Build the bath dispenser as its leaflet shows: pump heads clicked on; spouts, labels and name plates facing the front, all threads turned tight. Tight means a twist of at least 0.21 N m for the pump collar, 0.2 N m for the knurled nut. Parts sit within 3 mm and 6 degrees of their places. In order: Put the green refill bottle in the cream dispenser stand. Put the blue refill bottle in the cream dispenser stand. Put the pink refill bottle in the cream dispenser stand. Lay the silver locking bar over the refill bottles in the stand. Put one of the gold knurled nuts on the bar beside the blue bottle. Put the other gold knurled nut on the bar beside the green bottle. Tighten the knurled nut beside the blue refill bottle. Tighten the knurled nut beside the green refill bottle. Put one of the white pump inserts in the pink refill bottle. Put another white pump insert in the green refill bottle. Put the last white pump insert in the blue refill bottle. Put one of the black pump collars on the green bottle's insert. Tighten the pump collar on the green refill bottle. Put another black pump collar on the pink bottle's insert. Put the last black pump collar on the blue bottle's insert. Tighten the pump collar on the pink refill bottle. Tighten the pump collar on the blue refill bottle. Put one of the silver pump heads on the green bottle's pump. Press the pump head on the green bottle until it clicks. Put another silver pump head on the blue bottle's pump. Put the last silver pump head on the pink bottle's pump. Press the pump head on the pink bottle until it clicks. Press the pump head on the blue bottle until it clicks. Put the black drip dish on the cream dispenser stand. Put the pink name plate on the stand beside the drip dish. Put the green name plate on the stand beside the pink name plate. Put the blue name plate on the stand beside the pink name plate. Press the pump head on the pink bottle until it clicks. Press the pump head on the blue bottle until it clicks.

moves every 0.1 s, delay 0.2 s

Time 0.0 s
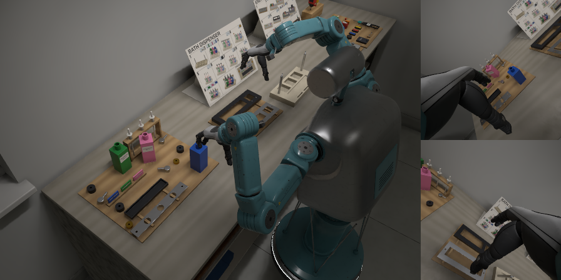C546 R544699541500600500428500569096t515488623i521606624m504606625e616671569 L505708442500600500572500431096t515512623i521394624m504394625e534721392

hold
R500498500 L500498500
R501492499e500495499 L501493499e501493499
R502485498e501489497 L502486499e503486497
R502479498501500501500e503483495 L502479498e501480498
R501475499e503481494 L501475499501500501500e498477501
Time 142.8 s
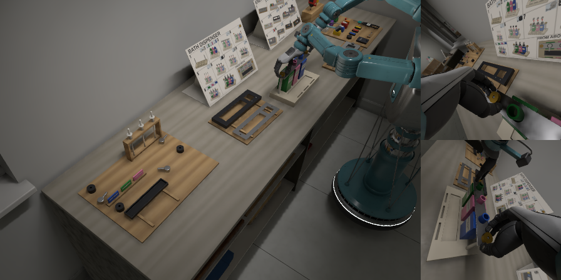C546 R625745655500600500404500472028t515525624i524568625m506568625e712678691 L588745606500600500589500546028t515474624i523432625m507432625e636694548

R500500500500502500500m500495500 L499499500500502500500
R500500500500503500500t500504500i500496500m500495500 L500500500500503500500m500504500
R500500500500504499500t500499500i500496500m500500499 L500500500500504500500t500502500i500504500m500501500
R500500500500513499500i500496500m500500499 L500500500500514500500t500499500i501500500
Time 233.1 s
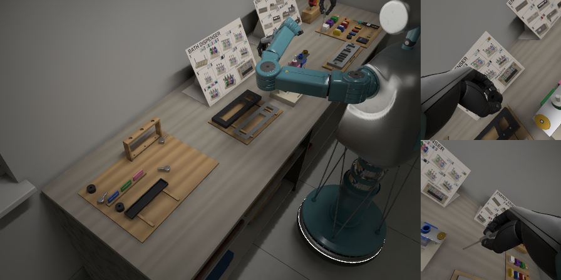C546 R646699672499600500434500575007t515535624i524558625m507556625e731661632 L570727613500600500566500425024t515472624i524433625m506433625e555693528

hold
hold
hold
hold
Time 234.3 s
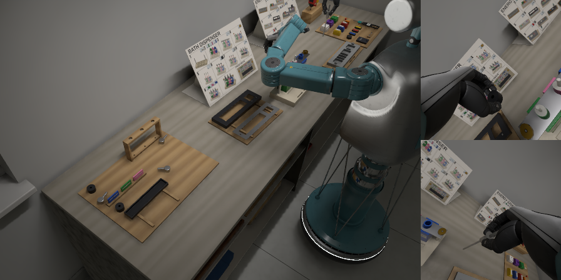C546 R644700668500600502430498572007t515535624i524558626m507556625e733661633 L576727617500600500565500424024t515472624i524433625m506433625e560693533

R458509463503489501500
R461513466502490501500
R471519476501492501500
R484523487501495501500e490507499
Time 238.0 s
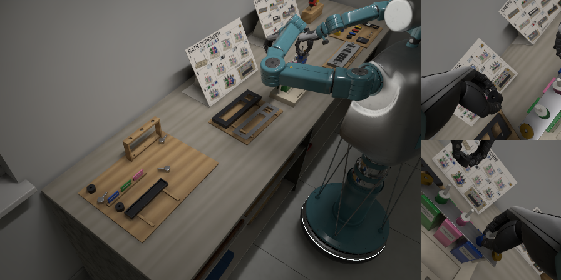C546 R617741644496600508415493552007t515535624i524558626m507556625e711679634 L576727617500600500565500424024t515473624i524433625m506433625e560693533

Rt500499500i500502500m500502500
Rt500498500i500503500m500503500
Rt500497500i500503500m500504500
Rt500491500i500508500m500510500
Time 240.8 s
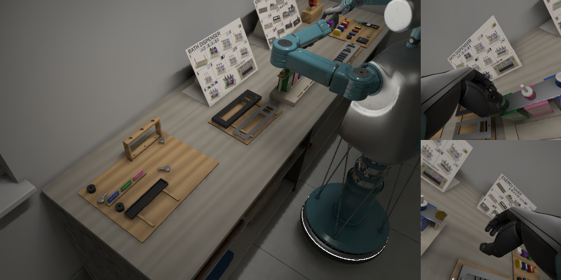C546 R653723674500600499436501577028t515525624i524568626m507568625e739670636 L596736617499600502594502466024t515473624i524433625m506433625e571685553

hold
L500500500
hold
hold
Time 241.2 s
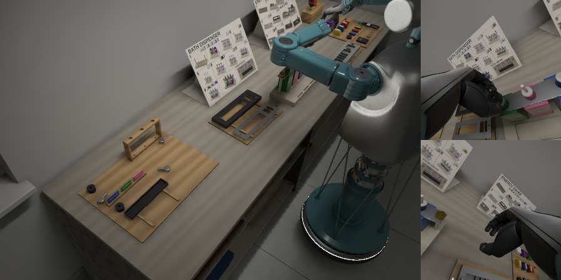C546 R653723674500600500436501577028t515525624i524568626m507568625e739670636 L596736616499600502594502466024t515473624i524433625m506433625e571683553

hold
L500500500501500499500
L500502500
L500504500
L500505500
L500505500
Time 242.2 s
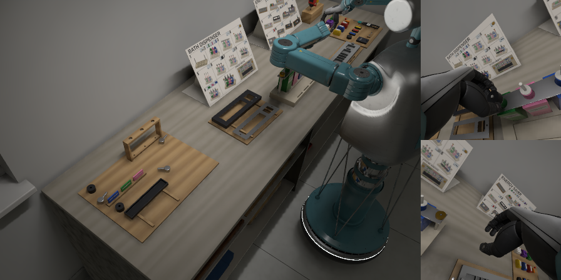C546 R653723673500600500436501576028t515525624i524568626m507568625e739670636 L596738616500600503594501466024t515473624i524433625m506433625e571685552

L500506500
L500506500
L500506500
hold
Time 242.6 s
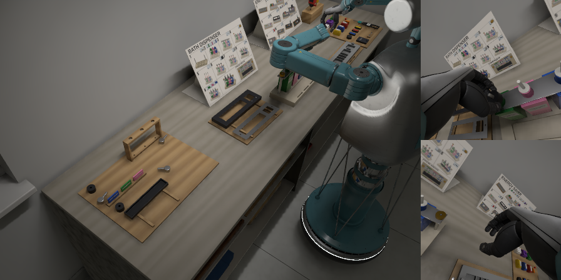C546 R653723673500600500436501576028t515525624i524568626m507568625e739670636 L596741616500600503594501466024t515473624i524433625m506433625e571686552

L500503499
hold
hold
L500502500500519500500
L500501500500538500500e479493470
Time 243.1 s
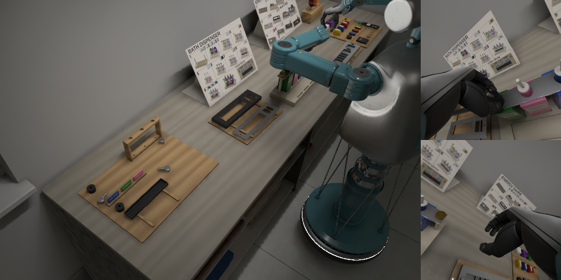C546 R653723673500600500436501576028t515525624i524568626m507568625e739670636 L596742616499600504594502466024t515473624i524433625m506433625e571687552

L499501499500546500500
L500501499500546500500
L500501500500546499500
L500501500500547499500e485498466
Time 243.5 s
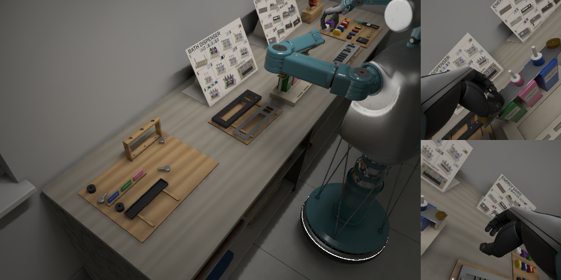C546 R653723673500600500436501576028t515525624i524568626m507568625e739670636 L596742616501600503565502424024t515473624i524433625m506433625e564685543

L500502499500546500500
L500502499500545500500
L500502500500542499500
L499502501500540499500
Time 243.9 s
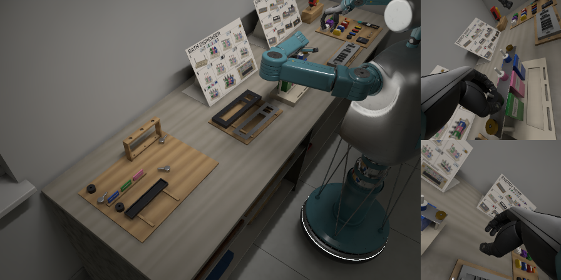C546 R653723673500600500436501576028t515525624i524568626m507568625e739670636 L596742616502600501504501400024t515473624i524433625m506433625e558684530

L499501501500539500500t502481494i498511496m501508497
L500501501500540500500e505518513
L501501500500541499500
L501501500500544499500
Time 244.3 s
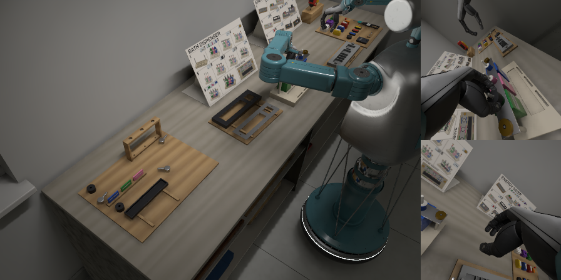C546 R653723673500600500436501576028t515525624i524568626m507568625e739670636 L596742616503600500448501415024t515473624i524433625m506433625e558686529

L501501500500546499500
L501501500500547499500
L502501500500541500500
L502501500500524500500
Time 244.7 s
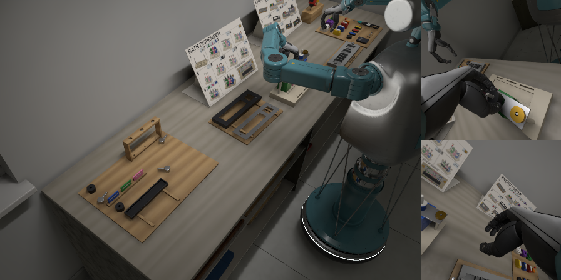C546 R653723674500600500436501577028t515525624i524568626m507568625e739670636 L596742616503600498407502463025t515473624i523433625m507433625e563693539

hold
hold
hold
L501501500501499502500t501487497i499507499m500505499
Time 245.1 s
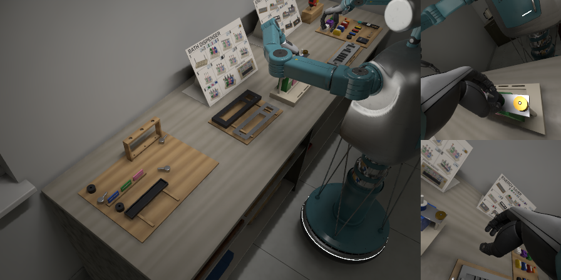C546 R653723673500600500436501576028t515525624i524568626m507568625e739670636 L596742616503600498400503492025t515473624i523434624m507433625e569694549

L501501499502496503500t500497500i500502500m500501500e493496492
L500501499502485502500t500501500i500499500m500499500
L499501500501472501500t500501500i500498500m500499500
L499501500500458500500t501501500i500497500m500498500
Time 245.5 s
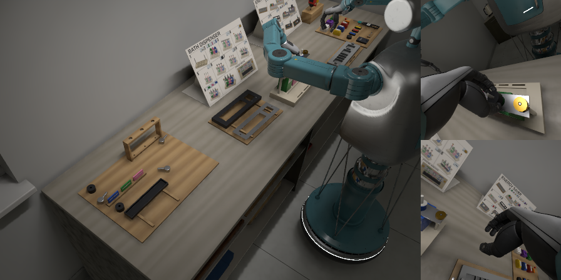C546 R653723673500600500436501576028t515525624i524568626m507568625e739670636 L596742616500600500401500487026t515475624i524433625m507433625e568693548

L500500499500450500500t501501500m500498500e481489462
L500499499500451500500
L501499499501456499500
L501500500501459499500i500501500m500499500
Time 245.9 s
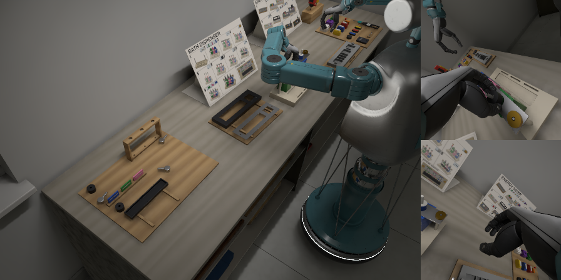C546 R653723673500600500436501576028t515525624i524568626m507568625e739670636 L596742616499600499427499432031t515476624i524430625m507431625e560691535

L500500500500459499500
L500500500500459499500
L500499500500457500500t500501500
L500499501500452500500
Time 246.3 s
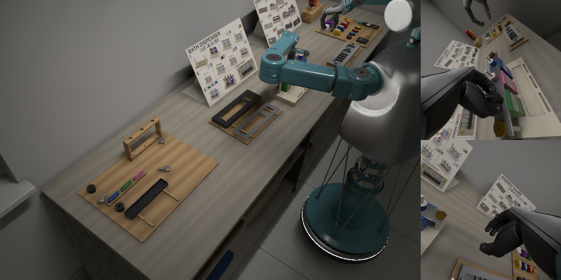C546 R653723674500600500436501576028t515525624i524568626m507568625e739670636 L596742616500600499479499402031t515477624i524431625m507430625e558686528

L500500501500447500500
L500500501500445500500
L500500501500444501500i500499500e523502543
L500500501500444501500
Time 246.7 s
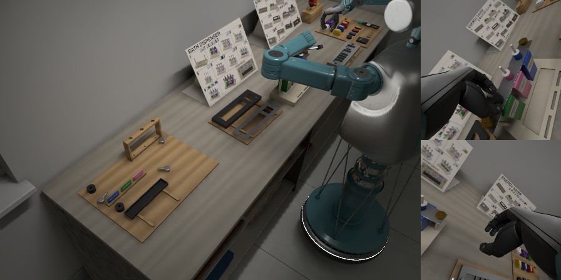C546 R653723673500600500436501576028t515525624i524568626m507568625e739670636 L596742616501600499548499412032t515477624i524431625m507429625e560687535

L501500500500454501500
L501500500499476500500
L500500500499493500500
L500500499
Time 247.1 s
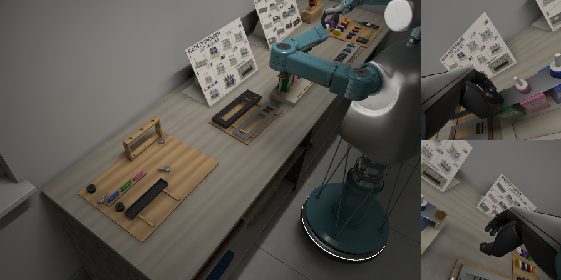C546 R653723674500600500436501577028t515525624i524568626m507568625e739670636 L596742616500600501593500464033t515477624i524430625m507429625e570689552

hold
Lt500495500i500504500m500505500
L500501500500501500500
L500501500500502500500m500505500
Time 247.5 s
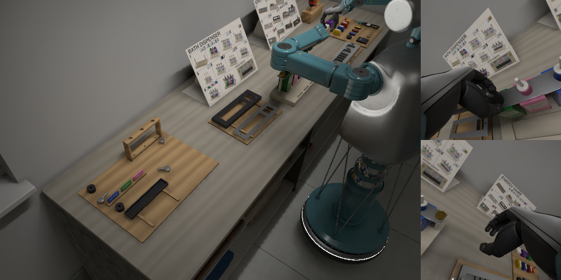C546 R653723674500600500436501576028t515525624i524568626m507568625e739670636 L596742616500600500594500466033t515477624i524430625m507429625e572689553

L500501500500503500500i500501500m499502499
L500501500500512500500t501486496i499505498m499506497e493495492
L500501500500531500500t502476492i498510497m499511495
L500500500500546500500t502472490i498513496m500513495
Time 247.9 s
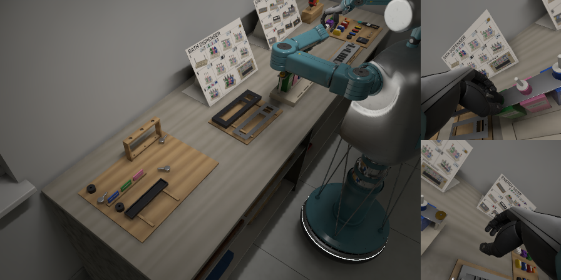C546 R653723673500600500436501576028t515525624i524568626m507568625e739670636 L596742616500600500592500462027t515475625i524433625m506432625e571689553

L499500499500551499500e476496459
L499500499500552499500
L500500499500552499500
L500500500501550499500m499514495
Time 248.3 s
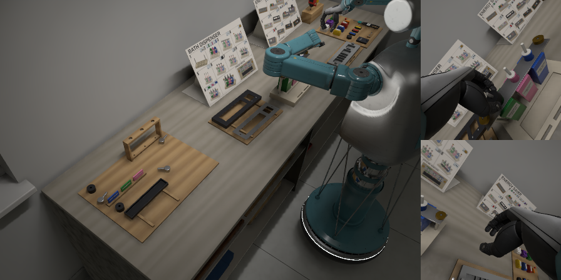C546 R653723673500600500436501576028t515525624i524568626m507568625e739670636 L596742616500600499550499414024t516472624i524433625m506433625e563687540

L499500500501546499500e494493483
L499500500500542500500
L499500501500540500500
L499500501501540500500
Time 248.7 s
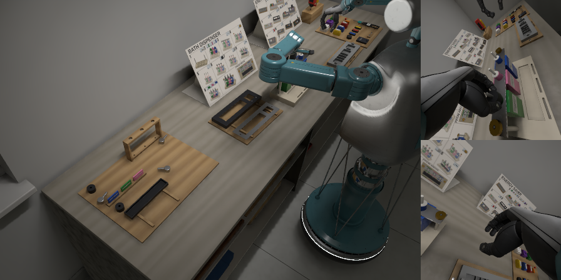C546 R653723673500600500436501576028t515525624i524568626m507568625e739670636 L596742616500600499482500402024t516472624i524433625m505433625e558686529

L500500501501542500500e505521513
L500500500500546500500
L500500500499550500500
L501500501500553500500t500475491
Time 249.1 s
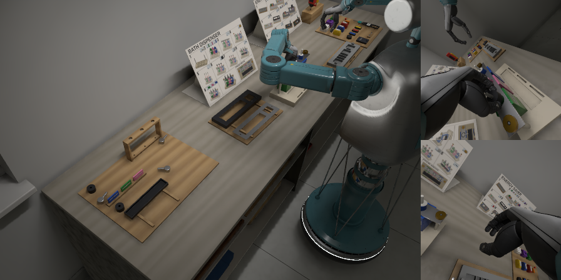C546 R653723673500600500436501576028t515525624i524568626m507568625e739670636 L596743616500600500430500429024t516472624i524433625m505433625e559689531

L501500500501547500500
L501500500500527500500
L501500500500509500500
hold
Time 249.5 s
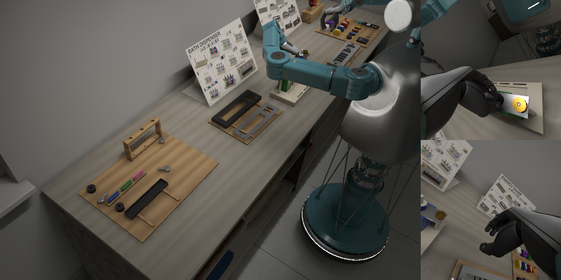C546 R653723674500600500436501576028t515525624i524568626m507568625e739670636 L596743616501600500401501489024t515472624i524433625m505433625e567695546

hold
L500500500500499501500t500483495i499508498m501509497
L500500500500496501500t500496499i500502499m500502499
L500500500500485500500t500501500i500499500m500499500
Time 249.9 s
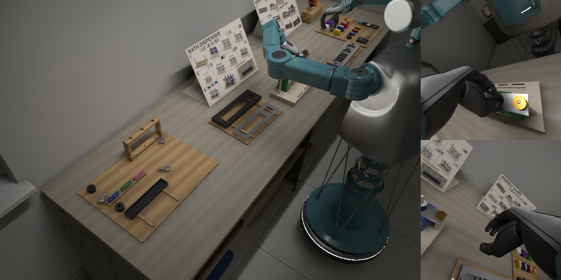C546 R653723673500600500436501576028t515525624i524568626m507568625e739670636 L596743616501600500400501492024t515472624i524433625m505433625e568695548

L500500500500472500500t500501500i500498500m499499500
L499500499500459500500t501501500i500498500m500498500e481495467
L499500499500451500500t501502500i500497500m500498500
L500499499500451499500m500497500
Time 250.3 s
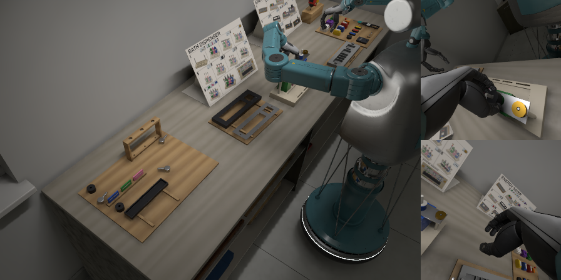C546 R653723674500600500436501576028t515525624i524568626m507568625e739670636 L596743617500600500407500463028t514475624i524431625m505431625e564695543

L501500499500455499500
L501500500500458499500t500502500m500499500
L501500500500459500500m501500500
L501500500500459500500
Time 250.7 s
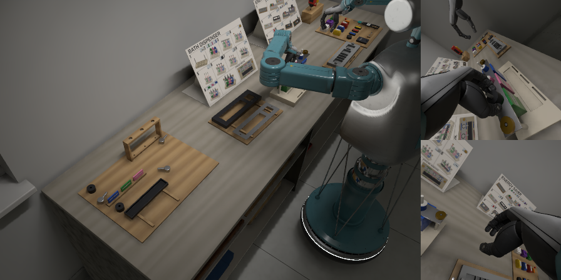C546 R653723674500600500436501576028t515525624i524568626m507568625e739670636 L596743616500600500451500413032t515476624i524429625m505428625e558691530

L500500500500455500500
L500500501500450500500
L500499502501447500500
L500499502501445500500e518501539
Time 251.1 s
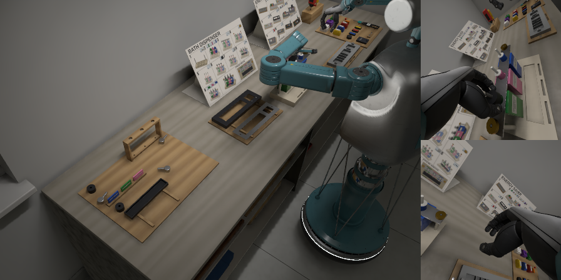C546 R653723673500600500436501576028t515525624i524568626m507568625e739670636 L596743616500600499513499401034t515478624i524429625m506428625e558689530

L500500501500444500500
L500500500499444500500e528503544
L501500500499456501500e524499534
L501500500499478501500
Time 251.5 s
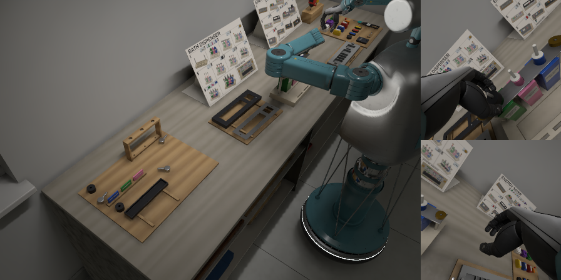C546 R653723674501600500436501576028t515525624i524568626m507568625e739670636 L596742616501600501580499440034t515478624i524429625m506428625e565690544

hold
L499500499500499500500
hold
hold
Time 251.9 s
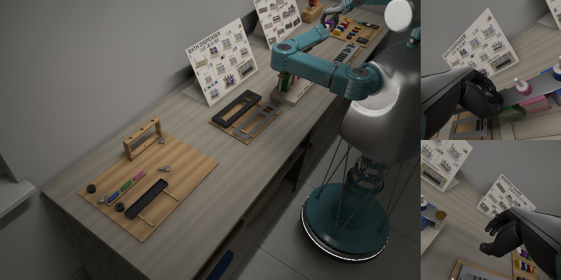C546 R653723673500600500436501576028t515525624i524568626m507568625e739670636 L596742616500600500594500466034t515478624i524429625m506428625e572690553

L500501500499501500500t500496500i500503500m500505500
L500501501499502500500
L500500501500503500500i500503500m500505500
L500500500500506500500t500501500i500503500m501500500
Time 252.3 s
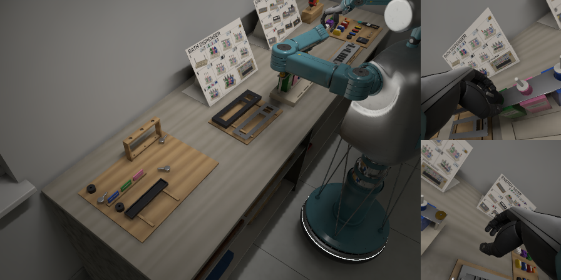C546 R653723673500600500436501576028t515525624i524568626m507568625e739670636 L596743616500600500594500466031t515476624i524430625m506431625e571690553

L500500500500523500500i500504501m500499500
L500500500500541500500t501500500i500499500m500501499e478494469
L500500499500550499500t501489498i499502499m499507498
L500500498500552499500t502477494i498508497m499511496
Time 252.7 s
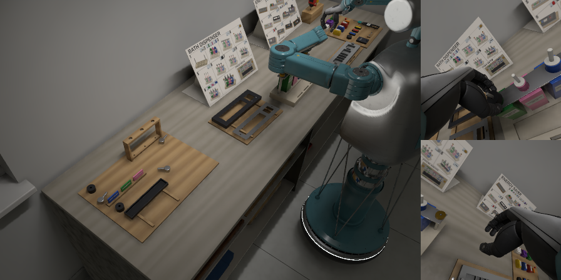C546 R653723674500600499436501576028t515525624i524568626m507568625e739670636 L596743617500600499583500444029t515476624i524433626m507431625e569690550

L500501499500553499500t502472491i498513496m499514495e482497462
L500501500501552499500
L500500500501548499500i499514496m500514495e492494479
L499500500500544499500t501475491
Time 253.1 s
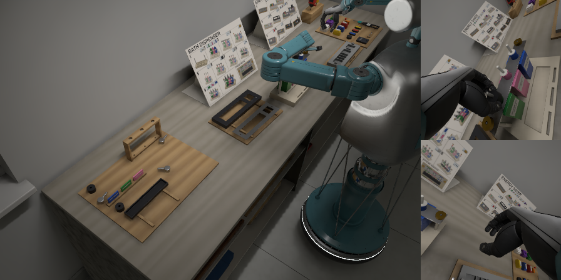C546 R653723673500600500436501576028t515525624i524568626m507568625e739670636 L596743616500600499522499402024t517472624i523432625m505434625e560688534

L499500501500541500500
L500500500501540500500t500475491
L500500500501541500500
L500500500500545500500
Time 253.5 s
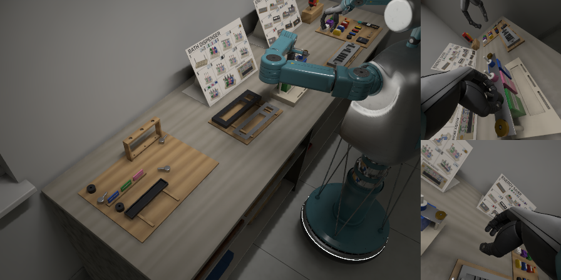C546 R653723674500600500436501576028t515525624i524568626m507568625e739670636 L596743616500600499459500409024t517472624i524433625m505434625e558687529

L500500501500548500500
L501500501500551500500
L501500500500551500500
L501500500500535500500
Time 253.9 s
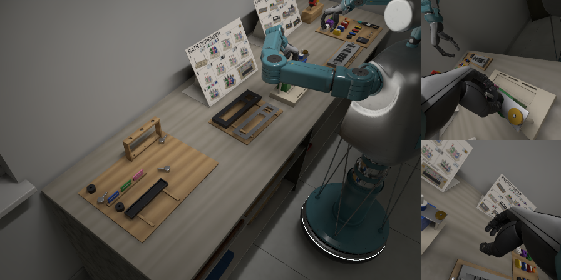C546 R653723674500600500436501577028t515525624i524568626m507568625e739670636 L595743616500600500412500453024t516472624i525433625m505434625e561692536

L501500500500515500500
hold
Lt500480494i498510498m501511496
Lt499486496i498507498m501509497
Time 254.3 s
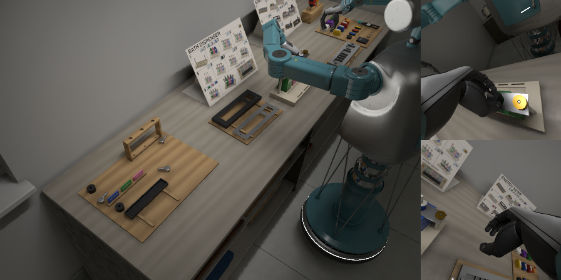C546 R653723674500600500436501576028t515525624i524568626m507568625e739670636 L596743617501600500400501493024t516472624i525433625m505434625e568694548

L500500500500499500500t500494499i499503500m500504499
L500500500500497500500t500500499i500500499m499500500
L500500500500487500500t500500499i501499500m499499500
L500500500500475500500t500501500i500498500m500498500e485496477
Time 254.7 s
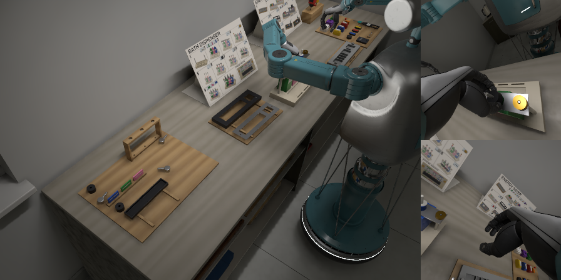C546 R653723674500600500436501576028t515525624i524568626m507568625e739670636 L596743617500600500400500491026t516474624i524433625m506433625e568694548

L499500499500461500500t501501500i500497500m500498500
L499500499500451500500t501502500i500497500m500497500
L500500499500451500500
L501500499500456499500t500502500e490485476
